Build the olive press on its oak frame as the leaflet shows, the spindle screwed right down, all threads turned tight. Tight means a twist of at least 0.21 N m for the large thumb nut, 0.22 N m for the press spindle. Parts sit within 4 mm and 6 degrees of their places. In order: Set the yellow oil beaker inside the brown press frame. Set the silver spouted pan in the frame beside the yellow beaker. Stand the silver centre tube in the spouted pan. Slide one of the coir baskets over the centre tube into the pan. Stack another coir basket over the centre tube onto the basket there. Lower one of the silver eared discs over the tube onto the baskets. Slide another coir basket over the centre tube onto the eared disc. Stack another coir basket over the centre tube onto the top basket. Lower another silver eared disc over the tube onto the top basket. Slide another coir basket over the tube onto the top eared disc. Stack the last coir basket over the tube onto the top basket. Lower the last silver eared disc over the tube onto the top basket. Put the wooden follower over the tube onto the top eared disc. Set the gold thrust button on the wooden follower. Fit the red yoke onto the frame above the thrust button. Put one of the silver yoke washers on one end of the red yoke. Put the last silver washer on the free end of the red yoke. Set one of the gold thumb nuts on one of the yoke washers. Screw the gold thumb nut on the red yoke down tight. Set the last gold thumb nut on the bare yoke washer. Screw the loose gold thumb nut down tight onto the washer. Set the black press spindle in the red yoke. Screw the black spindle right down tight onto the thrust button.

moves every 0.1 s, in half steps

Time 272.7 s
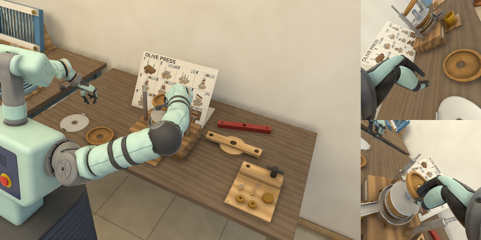C539 R496680489495597522478477595003t514533603i520549604m505549605e495629386 L403701524500600500402500479006t513474604i513447605m505464562e307658525

Re506510503
R500498496
hold
hold
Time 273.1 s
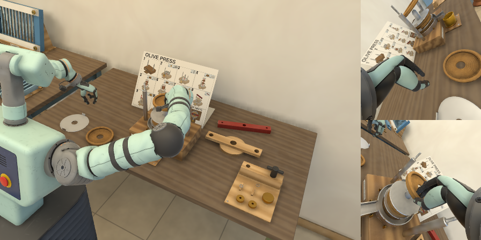C539 R496680489495597524478476595003t514533603i520549604m505549605e496630386 L403700524500600500402500479006t513474604i513447605m505464562e307658525

hold
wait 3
R498496496
Rt500516493m499489494
hold
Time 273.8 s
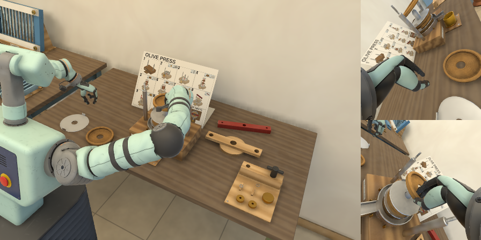C539 R496681489495597524478476595003t514533603i520549604m505549605e496630386 L403701524500600500402500479006t513474604i513447605m505464562e307658525

hold
R494504495502500502500
R489516491502500504500
R491524493
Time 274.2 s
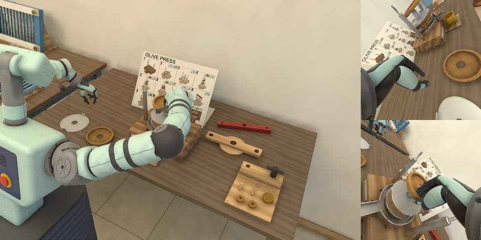C539 R495683489494597524479475594003t514533603i520549604m504549605e497631385 L403701524500600500402500479006t513474604i513447605m505464562e307658525

R494530497
R496540498
R498546498
R498540498e507516513
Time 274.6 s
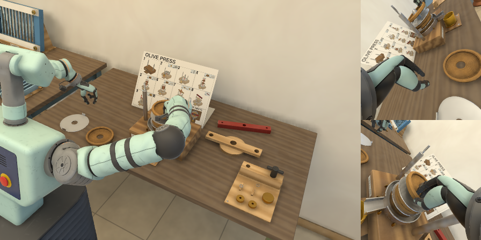C539 R495692488493597524479475594003t514533603i520549604m504549604e498633387 L403701524500600500402500479006t513474604i513447605m505464562e307658525

R498528498
R498514496
R498506496t500519492i498492497m500491497
R498500498
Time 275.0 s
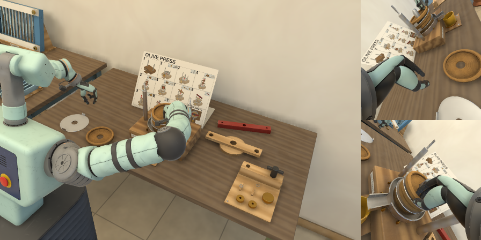C539 R495696488494597525479475594004t513532603i520548604m504548604e498635387 L403701524500600500402500479006t513474604i513447605m505464562e307658525

hold
hold
Rt501517492m500489494
Lt500502500i500498500m500500501
Lt500509502i500489502m499499510
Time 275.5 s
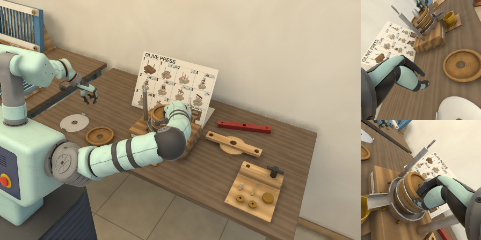C539 R495696488493597525479475594004t513533603i519549604m504549604e498635388 L403701524500600500402500479007t513475604i513446606m505464563e307658525

Lt500521502i500477502m498489528
Lt500530500i503471499m498467539
Lt500528497i506477497m499450531
Li506486497m502461515
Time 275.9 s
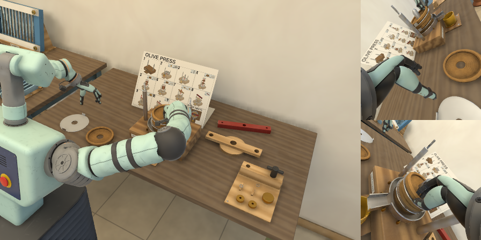C539 R495696488493597525479475594004t513533603i519549604m504548604e498635388 L403701524500600500402500479070t512505605i517418606m503426605e307658525

Lm502475503
hold
hold
Li501499500
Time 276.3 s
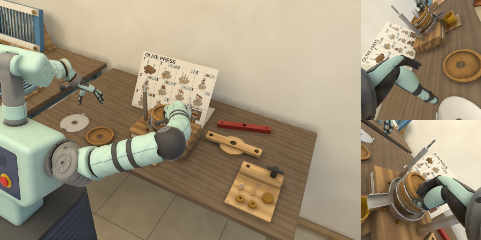C539 R495696488493597525479475594004t513533603i519549604m504548604e498635388 L403701524500600500402500479081t512510603i519411604m505411606e307658525

Rt500509497i499495498m501495497 L498488496500502500500t500490502i501506501m500505500
Rt499500500i500499500m500499500 L498474494500508498500t500484502i500511501m500511500
Rt500499500i500501500m500501500 L499474490502516496500t500485501i500511500m500511499
Rt500499500i500502500m499501500 L499494482501526492500t500489500i500507499m500510500
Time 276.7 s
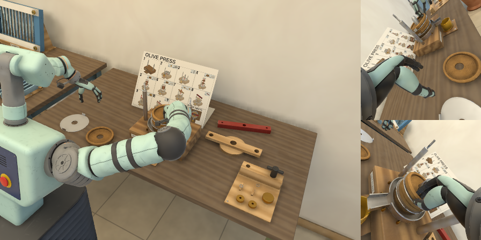C539 R495696488493597525479475594007t512531603i519550605m504550605e498635388 L403697522502600501401502488060t513496605i520424606m505421605e306657525

R498484498t500498500i500502500m499502500 L498512478499532492500t500491500i500507499m500511500
R498458498498502500500t500498500i500503500m500503500 L496524478499532492500t500489500i500511500m500512500e492524499
R497430492496508498500t500497500m500503500 L496528476499532490500t500489500i500512500m500512500
R497408482494518498500t500496500 L496528476499532490500t500496500i500511500m500511500
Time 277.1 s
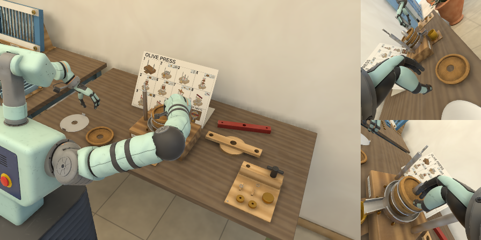C539 R495686487495597523483477596012t512528603i519553605m504553605e497633385 L403703518509600499401509513036t512484605i520435606m505435606e303662524

R498398470490528499500t500496501i500502501m501502501 L496530478499532492500t500497500i500505500m500505500
R500400456488532499500t500496501m501502500 L498530478497534492500t500498499m500502499
R504408446488532499500i501502500m501502500 L498532480497534492500t501488497i500505499m500505498
R507414435488532499500i501501500m501501500 L498532480497532492500t500498499i500502499m500502499
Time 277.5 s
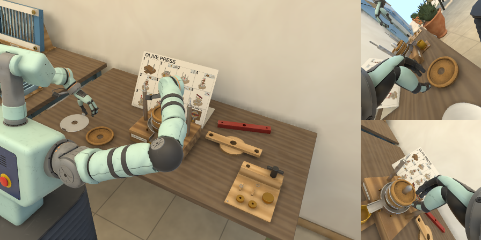C539 R496666478500599516506485599019t512524604i520555605m505555605e496633376 L403710513514599494408515537024t513478603i520441605m505441604e304670524

R512422425488526499500 L497534482497532492500t501490498i500506499m500506499
R517434416486520501500e512544479 L499536486495532492500t500504501i500499500m500499501
R523442412484514501500 L499538490496528494500i500498501
R529444411484508501500 L497536492498522496500
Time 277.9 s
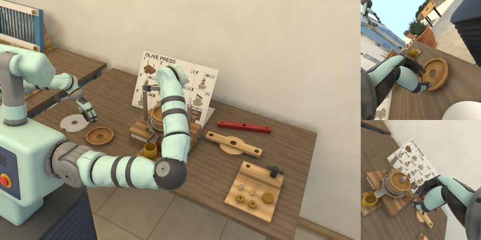C539 R500652460501600507520493598019t512524604i520556605m505555605e499644370 L403719510517598488419521555025t513479604i520441605m505441605e306680523

R528458423486504501500 L498526496500514496500
R525486438488502501500 L498514498500506498500
R516504457492502501500 L498506498
R506508479
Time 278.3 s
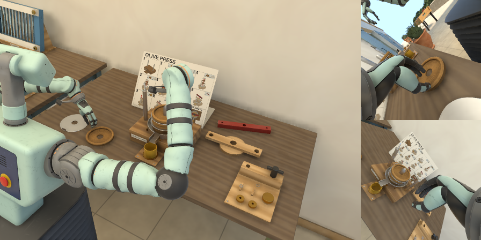C539 R505650448500600501522499598019t512524604i520556605m505555605e501651368 L403722510517598487422522559027t513480604i520440606m505441605e307683522

R498504494
R496500498 L496498500
hold
hold
hold
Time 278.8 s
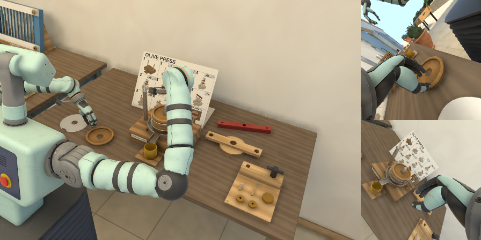C539 R505650448500600500522500598019t512524604i520556605m505555605e501652368 L403722510517598487422522559027t513480604i520440606m505441605e307683522

L498518500
L496540502502502500500t500498500i500504500m500502500
L496544502t500495500i500506500m500505500
L498538500i500506500
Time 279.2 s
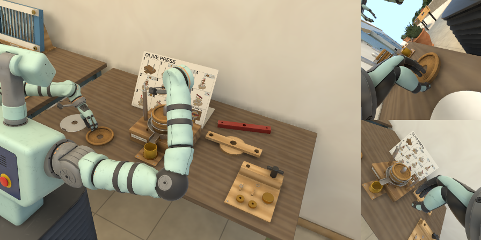C539 R505650448500600500522500598019t512524604i520556605m505555605e501652368 L403729511517598487423521560023t513479604i520443606m505443605e307687521

L498522498t500496500i500505500m500505500
Lt500497500
R498498498 Lt500497499i500503499m500502499
Lt501490497i499506498m500505498
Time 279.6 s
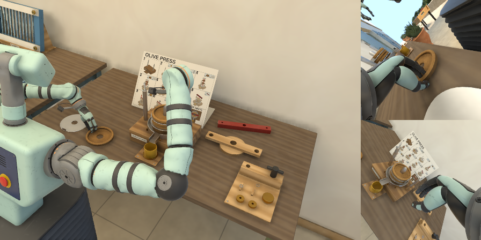C539 R505650448500600500522500598019t512524604i520556605m505555605e501652368 L402732511517598488423521560014t512474604i520448605m505448605e307689521

Lt502483494i499510496m500508496
Lt502481493i498511496m500509496
hold
Lt502484493m499507497
Lt502483493i499510497m499508497
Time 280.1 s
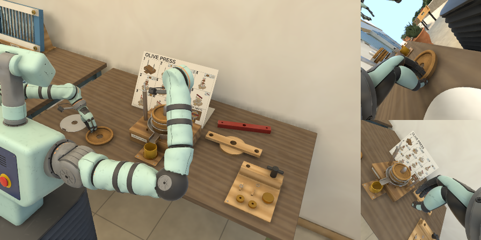C539 R505650448500600500522500598019t512524604i520556605m505555605e501652368 L402732511517598487423521560004t513468602i519452604m505451603e307689521

hold
Lm500509497
hold
L498486498500498500500
L500460498500494500500t502482492i498510496
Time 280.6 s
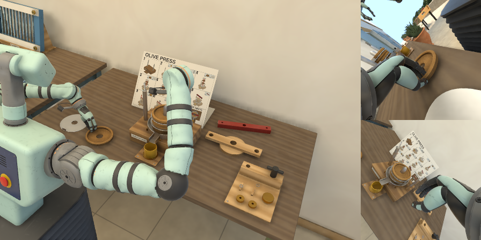C539 R505650448500600500522500598019t512524604i520556605m505555605e501652368 L403730511517598487422522559004t513468603i520452605m505452605e307689521

L514432497500484500500
L533414491500474500500
L553414482500466500500
L570428470500462498500
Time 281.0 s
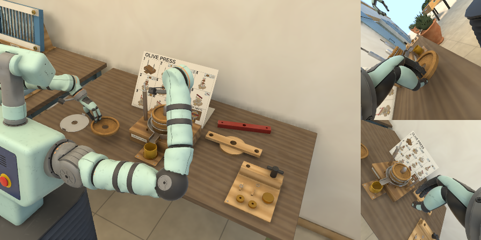C539 R505650448500600500522500598019t512524604i520556605m505555605e501652367 L412713508519598491411521541003t513468602i521452605m505451605e310679524

L577440456500464498500i497510496m499510495
L576442444500464498500
L573442438500466496500
L571440436500468496500
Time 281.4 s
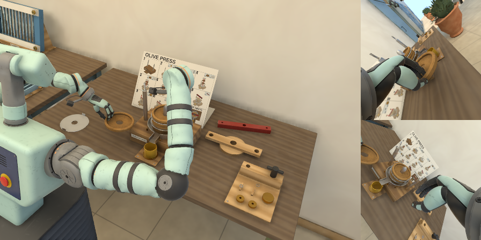C539 R505650448500600500522500598019t512524604i520556605m505555605e501652368 L428701496522598497404522517003t513468602i519452605m504452605e325670528

L571438442500468498500
L576436450500470498500
L582436467500472498500
L585438485500474498500
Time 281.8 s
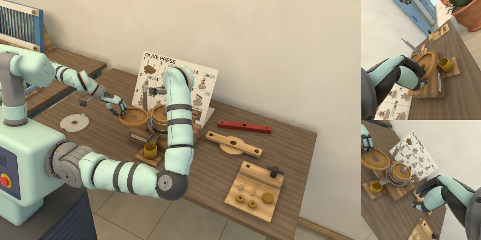C539 R505650448500600500522500598019t512524604i520556605m505555605e501651368 L446688487522597501403522495003t513468602i519452605m504452605e348659525

L589440503500474498500
L590444519502476498500
L591454531502476498500
L591464539502474496500
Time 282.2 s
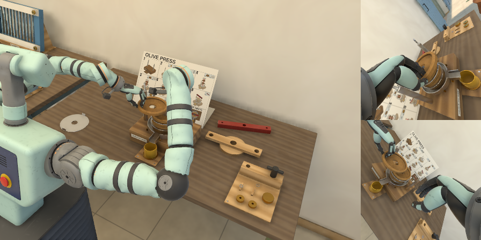C539 R505650448500600500522500598019t512524604i520556605m505555605e501651368 L467677492522597506405523477003t513468602i519452605m504452605e366650517

L582484539502476496500
L561510533502478498500
L536522523500482498500
L513516511500490498500
